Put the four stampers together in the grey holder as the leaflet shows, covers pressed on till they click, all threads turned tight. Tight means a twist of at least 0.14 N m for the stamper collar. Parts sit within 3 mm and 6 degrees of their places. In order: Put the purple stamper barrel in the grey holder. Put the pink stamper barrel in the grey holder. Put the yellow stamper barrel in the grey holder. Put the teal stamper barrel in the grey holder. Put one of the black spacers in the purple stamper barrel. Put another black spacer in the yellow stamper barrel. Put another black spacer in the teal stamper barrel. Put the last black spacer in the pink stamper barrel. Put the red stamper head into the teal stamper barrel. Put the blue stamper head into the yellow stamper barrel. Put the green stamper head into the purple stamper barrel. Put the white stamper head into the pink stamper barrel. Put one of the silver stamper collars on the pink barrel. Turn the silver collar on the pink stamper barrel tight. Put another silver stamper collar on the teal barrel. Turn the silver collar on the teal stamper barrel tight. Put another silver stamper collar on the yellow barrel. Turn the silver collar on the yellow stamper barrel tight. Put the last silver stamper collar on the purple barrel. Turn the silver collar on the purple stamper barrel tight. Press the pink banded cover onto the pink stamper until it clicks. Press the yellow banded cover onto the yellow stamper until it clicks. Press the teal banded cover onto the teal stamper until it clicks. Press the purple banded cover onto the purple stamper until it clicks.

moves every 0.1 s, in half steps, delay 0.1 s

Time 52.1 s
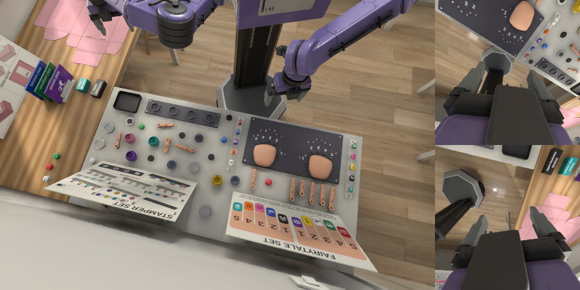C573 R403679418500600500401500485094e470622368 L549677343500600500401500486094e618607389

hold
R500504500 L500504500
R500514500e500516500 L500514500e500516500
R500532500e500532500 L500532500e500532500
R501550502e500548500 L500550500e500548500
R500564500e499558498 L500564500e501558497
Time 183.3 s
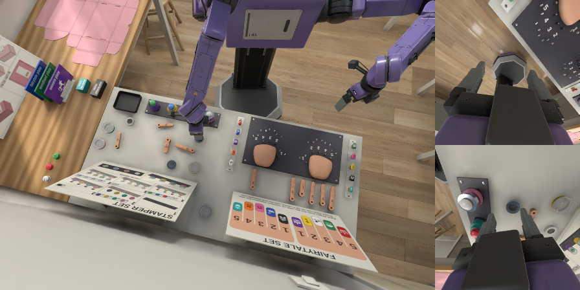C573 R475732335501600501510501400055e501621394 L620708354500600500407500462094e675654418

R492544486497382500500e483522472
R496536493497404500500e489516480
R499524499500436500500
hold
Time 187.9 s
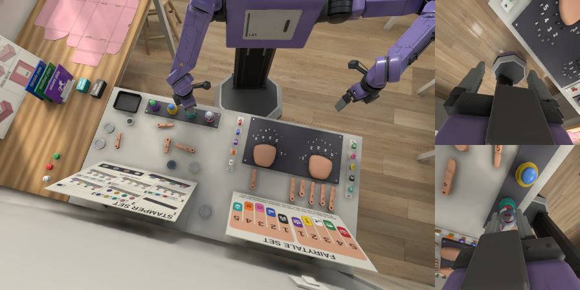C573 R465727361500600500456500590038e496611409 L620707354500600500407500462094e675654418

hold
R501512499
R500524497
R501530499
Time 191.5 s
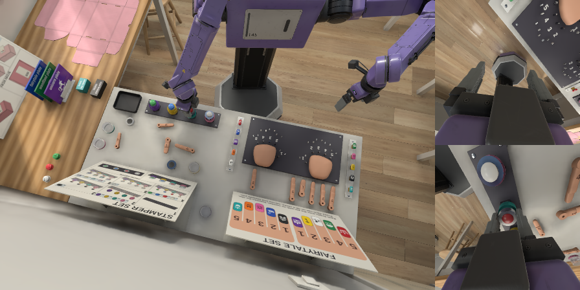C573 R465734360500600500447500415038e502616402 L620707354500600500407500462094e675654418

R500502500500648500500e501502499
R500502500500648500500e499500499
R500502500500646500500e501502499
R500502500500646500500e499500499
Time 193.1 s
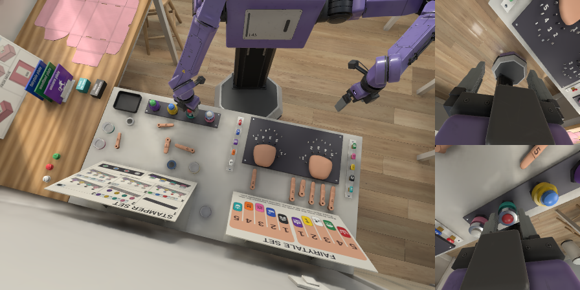C573 R465734360500600501406500534047e499615402 L620708354500600500407500462094e675654418

R500500500499352499500e482492504
R500500500499350499500e496498501
R500500500500350500500e500500500
R500498500500350500500e503502500
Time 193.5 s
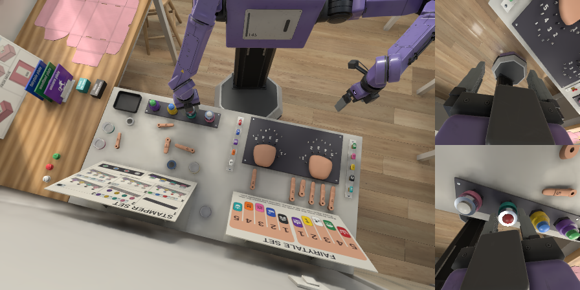C573 R465734360500600500411500455047e497614403 L620708354500600500407500462094e675654418

R500498500500350500500e503500500
R500500500500350500500e500500500
R500500500500350500500e503500500
R500500500500350500500e499500501
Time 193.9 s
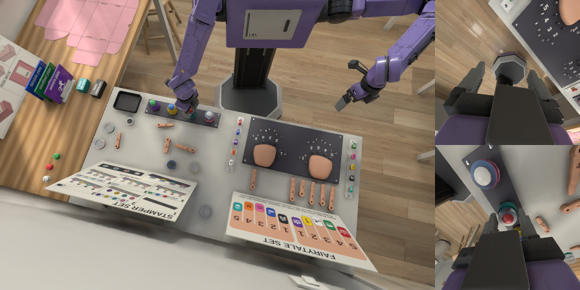C573 R465734360500600500472500404047e497614403 L620707354500600500407500462094e675654418

R500500500500350500500e500500500
R500500500499350499500e500500500
R500500500499350499500e499498501
R499500501499350499500e500500500
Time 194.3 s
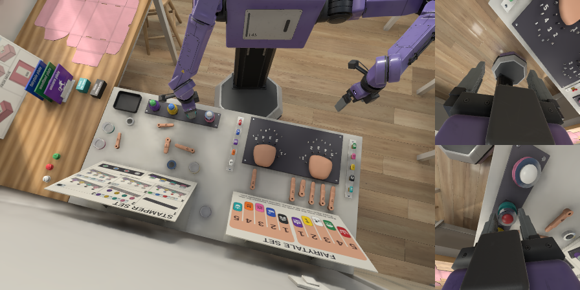C573 R465734360500600500551500414047e497614403 L620707354500600500407500462094e675654418

R500498500500350500500e499500501
R500498500500350500500e499500501
R500498500500350500500e500500500
R500500500500350500500e497500500
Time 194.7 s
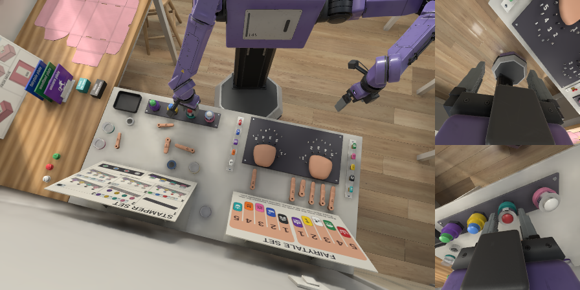C573 R465734360500600500598500478047e497614403 L620708354500600500407500462094e675654418

R500500500500350500500e500500500
R500500500500350500500e497500500
R500500500499350499500e503500500
R500500500500350497500e501500499
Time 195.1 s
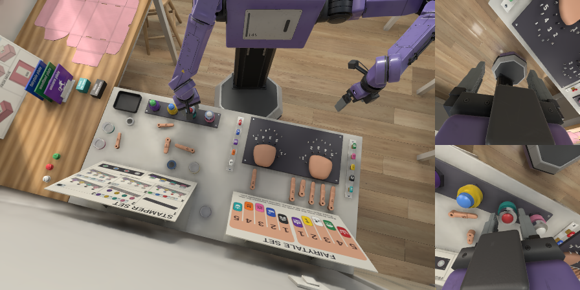C573 R465734360500600500582500557047e497614403 L620707354500600500407500462094e675654418

R499500501501350499500e504502499
R500500500500350500500e500500500
R500500500500352500500e482494504
R500500500499352499500e463488508
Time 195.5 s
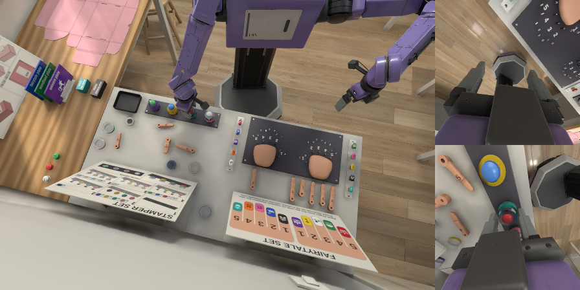C573 R465734360500600500525500597047e497614403 L620708354500600500407500462094e675654418

R500498500500358500500
R499498501500396500500
R500500500500440500500
hold
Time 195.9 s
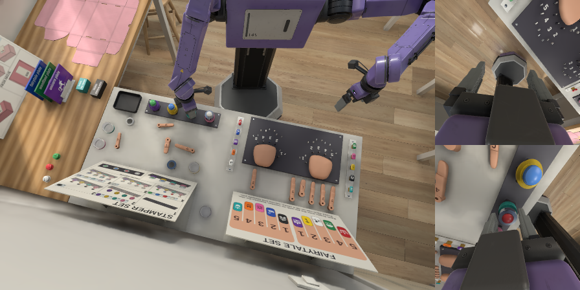C573 R465734360500600500454500589047e491612404 L620707354500600500407500462094e675654418

hold
hold
hold
R499500501500500500460
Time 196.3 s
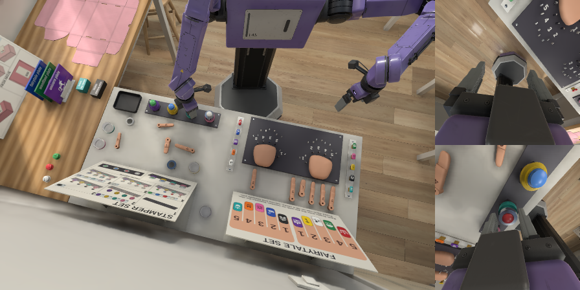C573 R465734360500600500451500587047e491612404 L620707354500600500407500462094e675654418

R500500500500500500460
R500500500500500500490
R500500500500500500490
R500500500500524500490
R500500500500568500500
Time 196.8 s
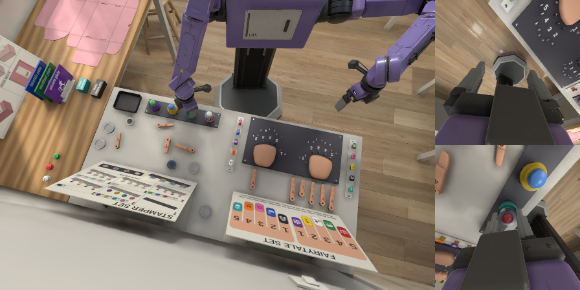C573 R465734360500600500452500588038e491612404 L620707354500600500407500462094e675654418

R499500501500608500500
R500500500501634501500e569524485
R500500500501644501500e555520488
R500500500501646501500e534514492
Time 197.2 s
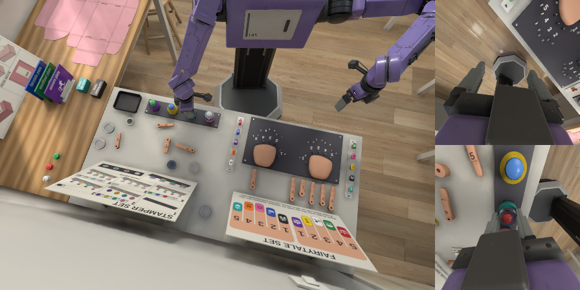C573 R465734360500600500515500599038e500615402 L620708354500600500407500462094e675654418

R501500501500648500500e516506496
R501500501500648500500e503502500
R501500501500648500500e500500500
R501500501500648500500e496500501
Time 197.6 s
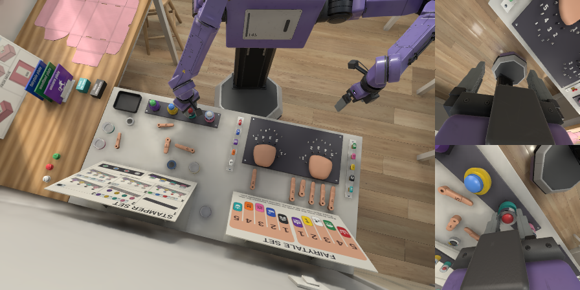C573 R465734360500600500582500558038e502616402 L620708354500600500407500462094e675654418

R501500501500648500500e497500500
R501500501500648500500e497500500
R501500501500648500500e494498500
R501500501500648500500e496500499
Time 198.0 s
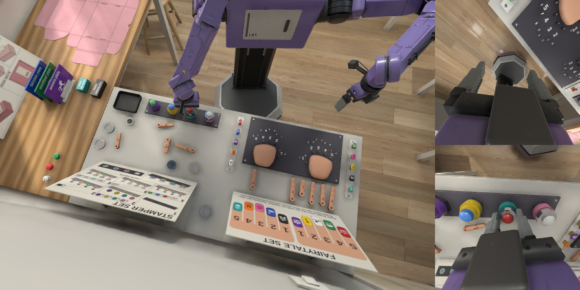C573 R465734360500600500600500491038e502616402 L620707354500600500407500462094e675654418

R503500500500648500500e494498500
R503500500500648500500e499500499
R501500499500648500500e501502499
R501500499499648499500e501502499
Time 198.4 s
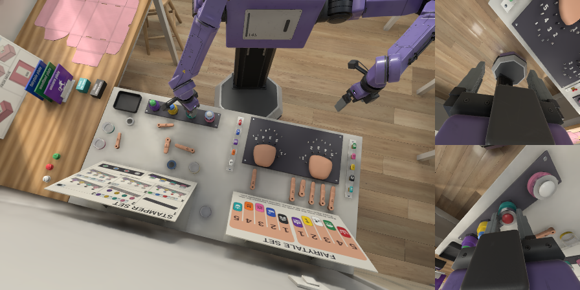C573 R465734360499600501554501416038e502616402 L620707354500600500407500462094e675654418

R501500499499648499500e497500500
R501500499499648499500e497500500
R501500499500648500500e494498500
R501500499500648500500e496498499
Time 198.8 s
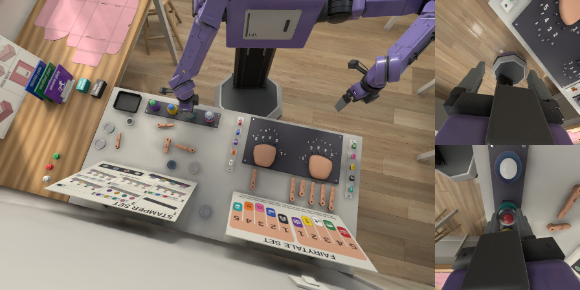C573 R465734360500600500486500401038e502616402 L620707354500600500407500462094e675654418

R501500499500648500500e497498500
R500500500500648500500e494498500
R500500500500648500500e497500500
R500500500500648500500e494498500
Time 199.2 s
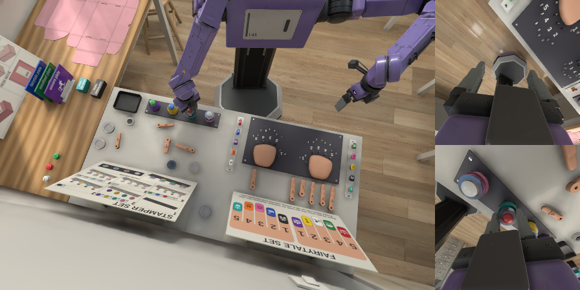C573 R465734360500600501413500450038e502616402 L620708354500600500407500462094e675654418

R500500500500650500500e497500500
R500502500500650500500e500500500
R500502500500648500500e503502500
R500500500500648500500e500500500
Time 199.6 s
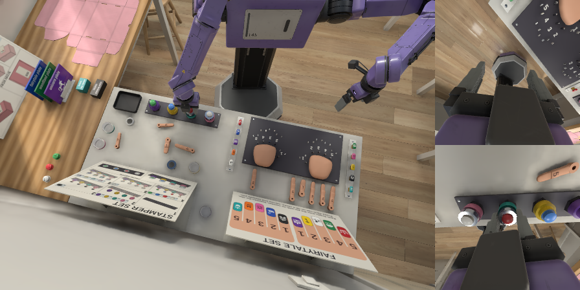C573 R465734360500600500404500529038e502616401 L620708354500600500407500462094e675654418

R500500500501626501500e497500500
R500500500501588501500
R500500500500550500510
R500500500500522500509
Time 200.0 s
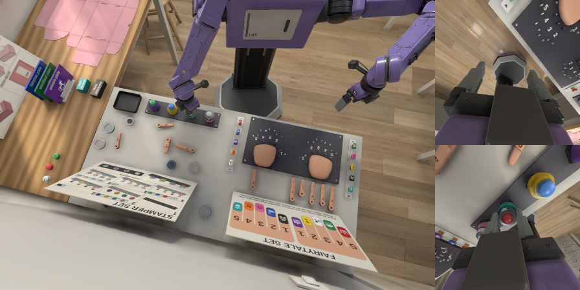C573 R465734360500600500435500576048e502616401 L620708354500600500407500462094e675654418

R500500500500486500500
R500500500500438500500e497498500
R500500500500394500500
R499500501500366500500e469488506
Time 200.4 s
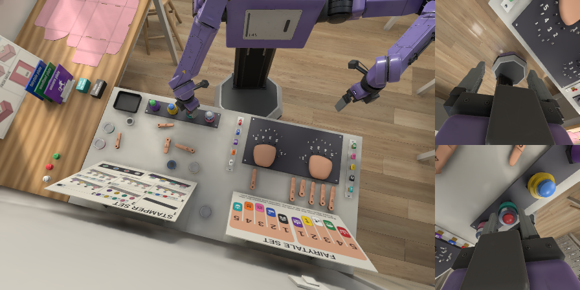C573 R465734360500600500420500559047e502616402 L620707354500600500407500462094e675654418

R500500500500356500500e467488507
R500500500499352499500e479492504
R500500500500350500500e490498501
R500500500500350500500e496498501
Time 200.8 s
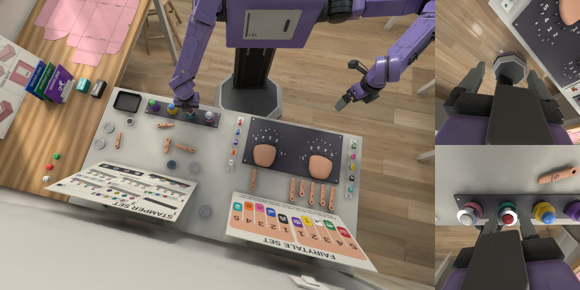C573 R465734360500600500400500494047e498615402 L620707354500600500407500462094e675654418

R500500500500348500500e500500500
R500500500500348500500e499500501
R500500500500348500500e500500500
R500500500500350500500e500500500
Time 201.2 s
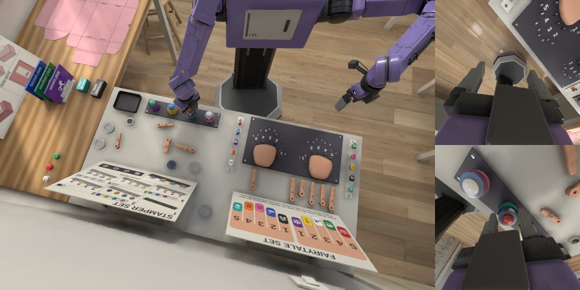C573 R465734360500600500445500416047e497614403 L620708354500600500407500462094e675654418

R500500500500350500500e500500500
R500500500500350500500e500500500
R500500500500348500500e503502500
R500498500500348500500e503500500
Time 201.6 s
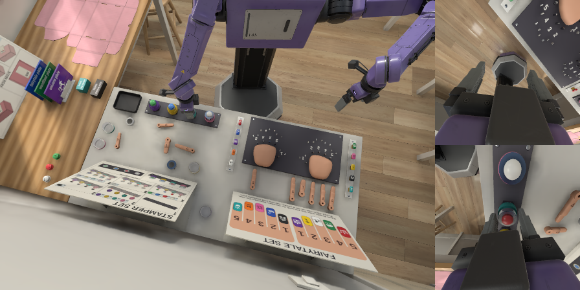C573 R465734360500600500524500403047e497614403 L620707354500600500407500462094e675654418

R500498500500348500500e500500500
R500498500500350500500e501500499
R500500500500350497500e497500500
R499500501500350497500e500500500
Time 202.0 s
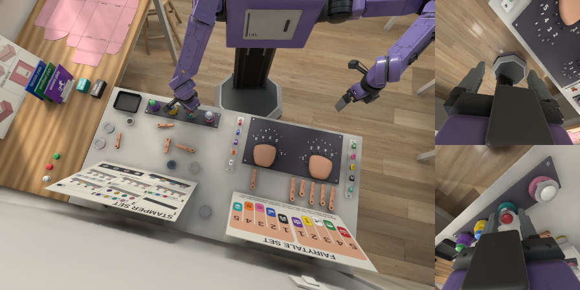C573 R465734360500600500582500443047e497614403 L620707354500600500407500462094e675654418

R499500501499350499500e497500500
R500500500500348500500e497498500
R500500500500348500500e500500500
R500500500500348500500e503502500
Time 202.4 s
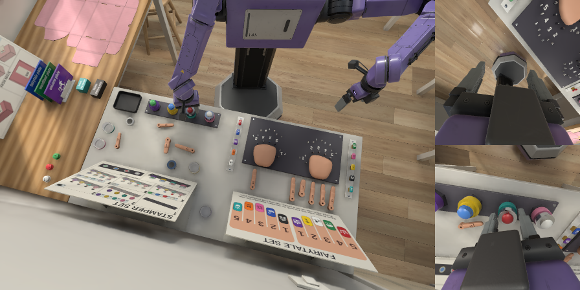C573 R465734360500600500598500522047e497614403 L620707354500600500407500462094e675654418

R500500500500350500500e503502500
R500500500499350499500e500500500
R500500500499350499500e493498501
R500500500500348500500e486496503
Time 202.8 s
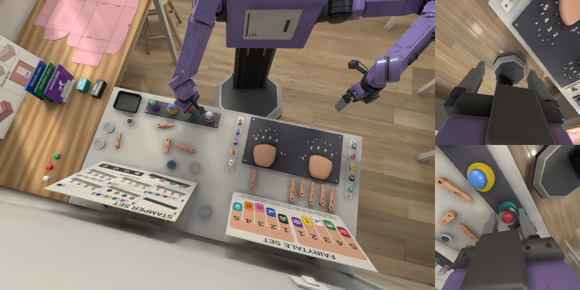C573 R465734360500600500541500591047e497614403 L620707354500600500407500462094e675654418

R500500500500348500500e475492506
R500500500500348500500e467490507
R500500500501374499500
R500500500501418499500
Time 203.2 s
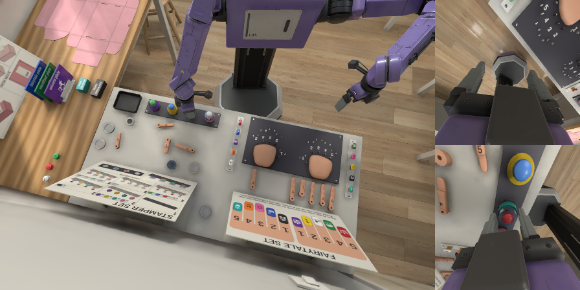C573 R465734360500600500462500593047e492613404 L620707354500600500407500462094e675654418

R500500500500460500500
hold
hold
hold
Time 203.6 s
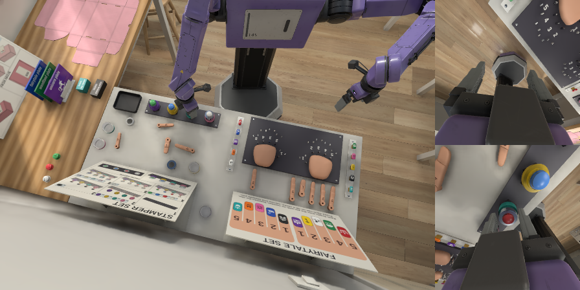C573 R465734360500600500447500585047e491612404 L620708354500600500407500462094e675654418

R499500501500500500460
R499500501500500500460
R500498500500500500460
R500500500500500500490
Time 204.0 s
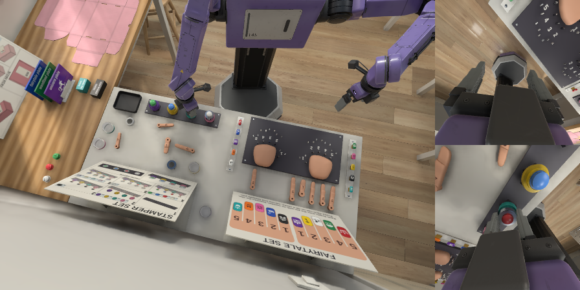C573 R465734360500600500447500584038e491612404 L620708354500600500407500462094e675654418

R500500500500508500490
R500500500500546500490
R500500500500590500500
R500500500500626500500
R500500500501642501500e565524486
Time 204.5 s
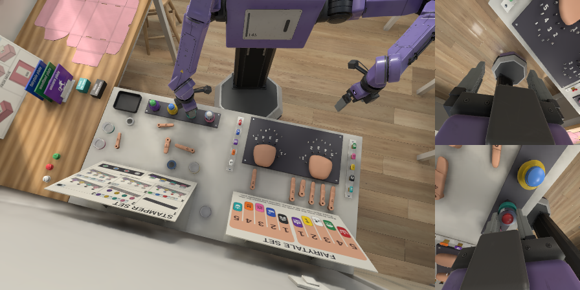C573 R465734360500600500472500596038e496614403 L620707354500600500407500462094e675654418

R500500500501646501500e545518489
R500500500501648501500e520508494
R500500500500648500500e507504499
R500500500500648500500e500500500
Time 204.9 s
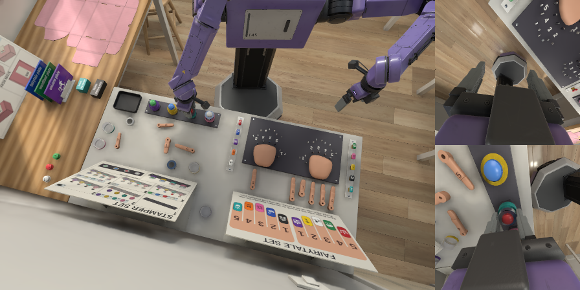C573 R465734360500600500549500587038e502616401 L620707354500600500407500462094e675654418

R500500500500650500500e499500501
R501500501500650500500e500500500
R501500501500650500500e497498500
R501500501500650500500e499498499
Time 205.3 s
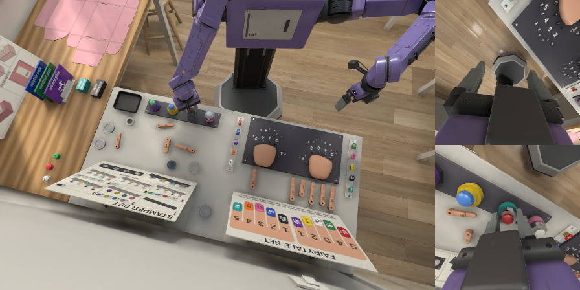C573 R465734360500600500597500524038e502616401 L620707354500600500407500462094e675654418

R501500501500650500500e497500500
R501500501500650500500e497500500
R501500501500648500500e500500500
R501500501500648500500e496500499
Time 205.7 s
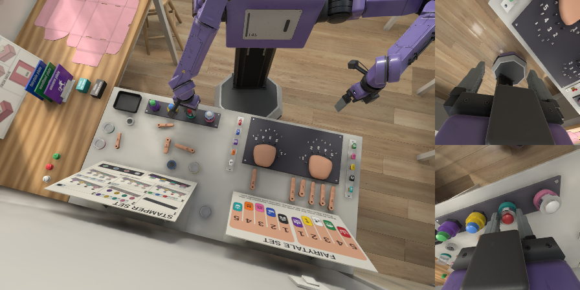C573 R465734360500600500584500446038e502616401 L620708354500600500407500462094e675654418

R501500499500650500500e499500499
R501500499501650499500e497500500
R501500499501650499500e497500500
R501500499500650500500e497500500
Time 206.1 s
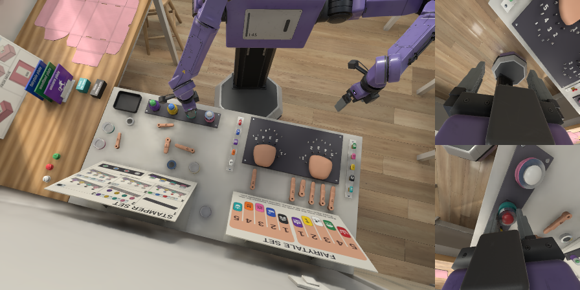C573 R465735360500600500518500402038e502616401 L620707354500600500407500462094e675654418

R501500499500650500500e494498500
R501500499500650500500e497500500
R501500499500648500500e501502499
R500500500500650500500e503502500
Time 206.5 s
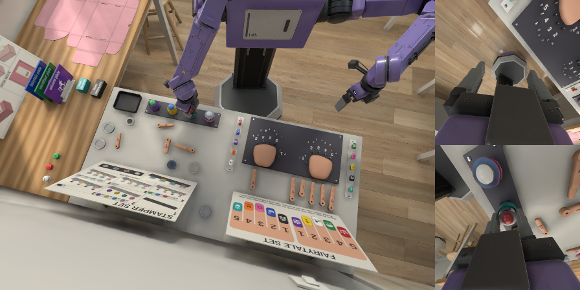C573 R465735360500600501440501420038e502617401 L620707354500600500407500462094e675654418

R500500500499650501500e500500500
R500500500499650501500e499500499
R500500500500650500500e494498500
R500500500500648500500e497500500
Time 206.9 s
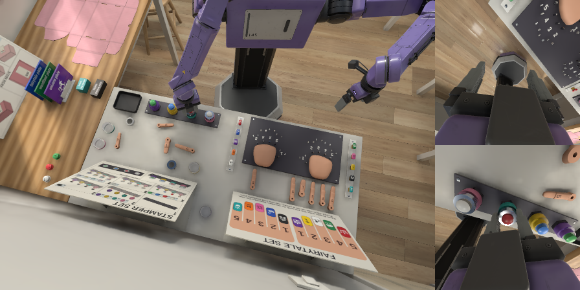C573 R465735360500600500401500488038e502617401 L620707354500600500407500462094e675654418

R500500500500650500500e497500500
R500500500500642500500e500500500
R500500500500610500500e501500499
R500500500500568500510
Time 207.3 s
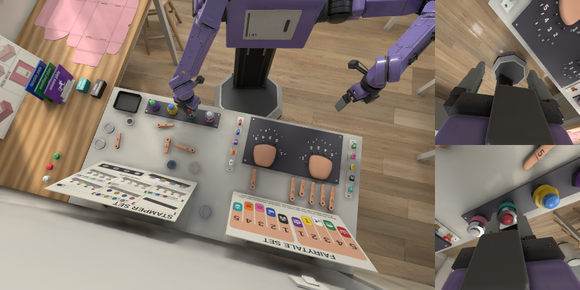C573 R465735360500600500422500563038e502617401 L620707354500600500407500462094e675654418

R500500500500534500509
R500500500500508500500
R500500500500466500500e496498501
R500500500500424500500e493498501
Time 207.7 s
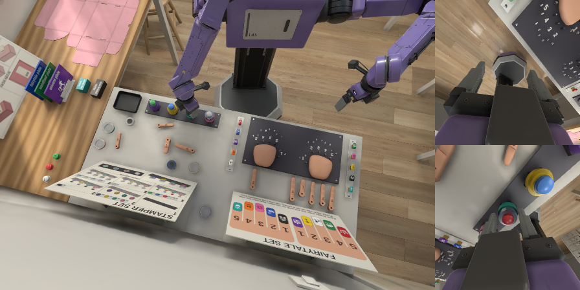C573 R465735360500600500437500577047e503617401 L620708354500600500407500462094e675654418

R500500500500390500500
R500500500500372500500e467488507
R500500500500366500500e463486508
R500500500499364499500e477492506
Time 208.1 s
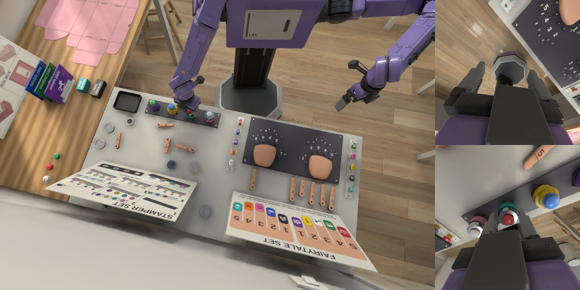C573 R465735360500600500405500531047e498615402 L620708354500600500407500462094e675654418

R500498500499364499500e489496503
R500500500500362500500e496498501
R500500500500362500500e500500500
R500500500500362500500e500500500
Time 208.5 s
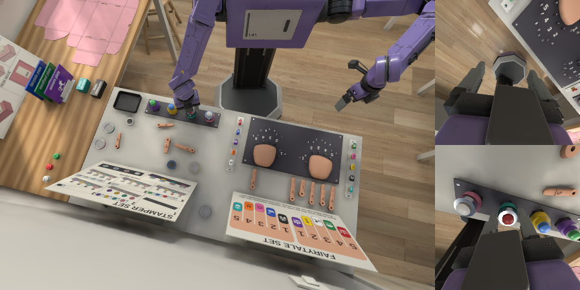C573 R465735360500600500409500458047e497615402 L620707354500600500407500462094e675654418

R500500500500364500500e503500500
R500498500500370500500e503500500
R500500500500404500500
hold
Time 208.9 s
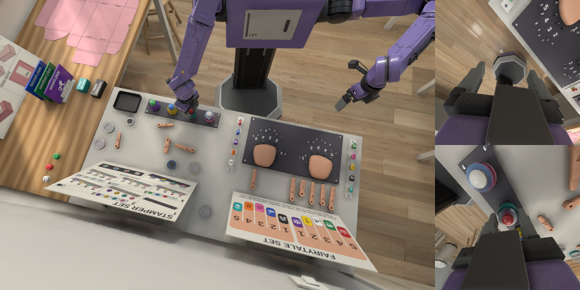C573 R465735360500600500461500408047e497614402 L620707354500600500407500462094e675654418

hold
hold
hold
hold
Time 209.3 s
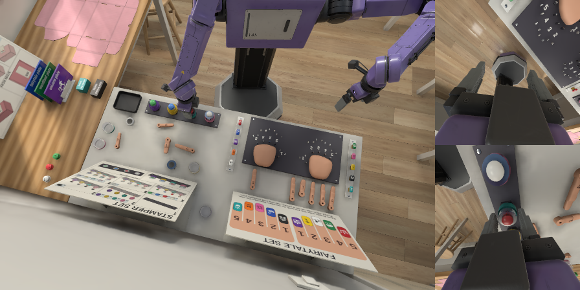C573 R465735360500600500476500403047e496614402 L620707354500600500407500462094e675654418

R500498500500500500460
R500498500500500500460
R500500500500500500461
R500500500
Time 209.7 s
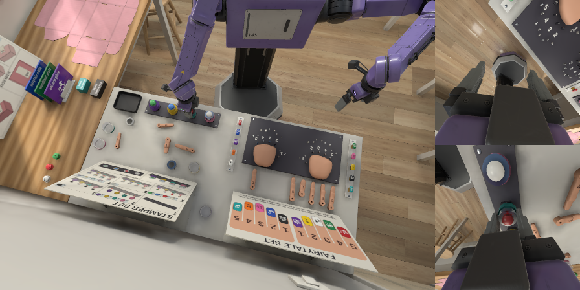C573 R465735360500600501476501403038e497614402 L620707354500600500407500462094e675654418

R499500501500522500500
R499500501500562500500
R500500500500602500500e538516493
R500500500500626500500e531512494
R500500500501636501500e511504497
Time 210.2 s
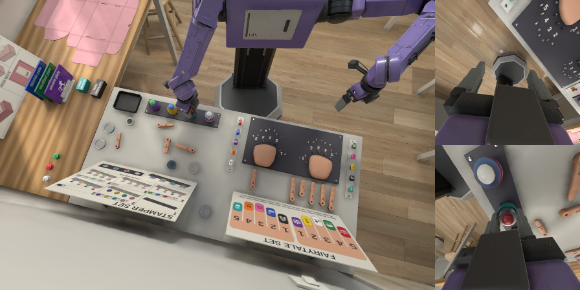C573 R465735360500600500445500417038e501616401 L620708354500600500407500462094e675654418

R500500500501638501500e501500499
R500500500500638500500e500500500
R500500500500640500500e497500500
R500500500500638500500e503502500
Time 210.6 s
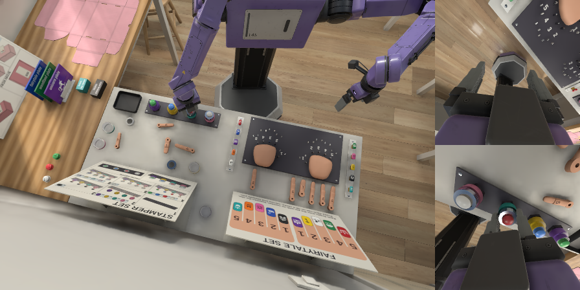C573 R465735360500600500403500475039e502616401 L620707354500600500407500462094e675654418

R501500501500628500500e503502497
R501502501500614500500e504502499
R501502501500596500500e499500499
R500502500500572500500e494500500
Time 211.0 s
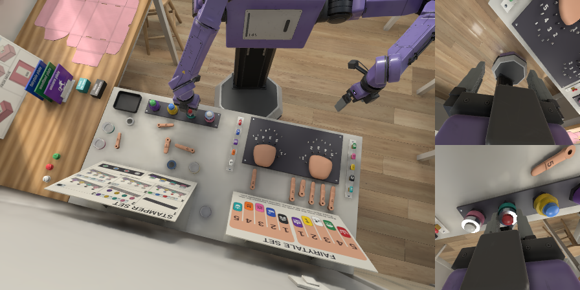C573 R465735360500600500409500541039e502617401 L620707354500600500407500462094e675654418

R500500500500546500500
hold
R500500500
hold
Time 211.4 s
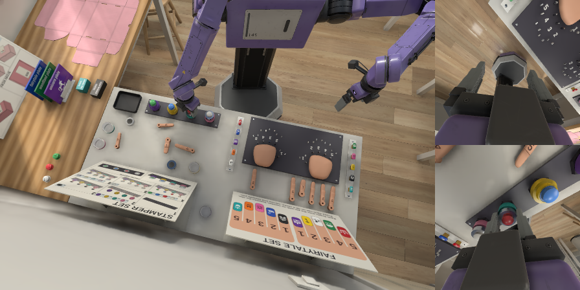C573 R465735360500600500422500562038e502617401 L620708354500600500407500462094e675654418

hold
R500500500500500500517
hold
hold
